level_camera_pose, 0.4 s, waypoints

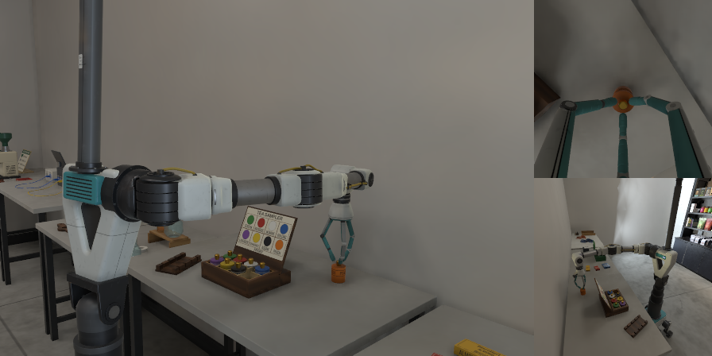R 256 529 1528, 0 100 1, 90 1 -44, 26, tips 0 -19 199, 17 10 199, -17 10 199. Base. Camera 610, 0 16 99, 100 -1 0
R564632632500600501590501456026t500500500i500500500m500500500 B500500500

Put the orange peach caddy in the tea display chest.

R564635632500600501590501456013t500507500i494497500m506496500
